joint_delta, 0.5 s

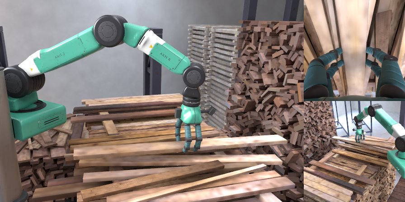R joints 70 57 66 1 59 67, 275 -570 113, 0 4 -100, -73 -69 -3, 53, tips 18 -36 146, 18 34 146, -18 34 146, -18 -35 146. Torso joints 861. Camera -522 -881 542, 83 47 -31, 50 -86 2

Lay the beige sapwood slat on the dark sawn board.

R427458588505449565485t500527492i500462486m500461485r500539486
